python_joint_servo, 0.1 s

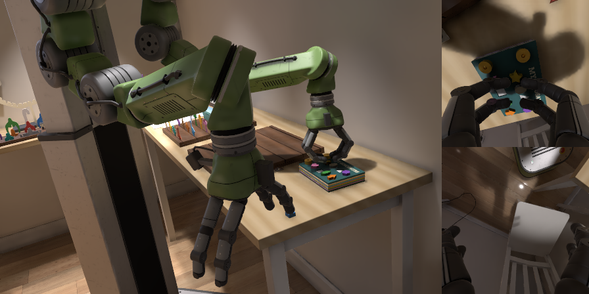R joints 27 -31 87 49 131 133 31, 415 -368 120, 0 0 -100, 29 96 0, 126, tips 19 -94 133, 18 94 134, -18 95 134, -18 -94 134. L joints -2 -21 61 56 45 -114 -122, 475 153 22, 5 -13 -99, 95 32 1, 14, tips 19 15 131, 18 -15 131, -18 -15 130, -18 15 131. Torso joints 732. Base. Camera 593 -839 454, -36 87 -34, 93 33 -16
right.servo_j([0.471, -0.548, 1.513, 0.862, 2.291, 2.314, 0.543])
right.gripper.move(0.126)
right.move_thumb(0.019, -0.094, 0.133)
right.move_index(0.018, 0.094, 0.134)
right.move_middle(-0.018, 0.095, 0.134)
right.move_ring(-0.018, -0.094, 0.134)
left.servo_j([-0.033, -0.372, 1.063, 0.985, 0.779, -1.983, -2.124])
left.gripper.move(0.014)
left.move_thumb(0.019, 0.015, 0.131)
left.move_index(0.018, -0.015, 0.131)
left.move_middle(-0.018, -0.015, 0.130)
left.move_ring(-0.018, 0.015, 0.131)
torso.move(0.732)
base.move(0.000, 0.000, 0.000)

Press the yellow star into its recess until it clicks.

right.move_middle(-0.018, 0.094, 0.134)
right.move_ring(-0.018, -0.094, 0.133)
left.servo_j([-0.034, -0.370, 1.060, 0.984, 0.778, -1.981, -2.125])
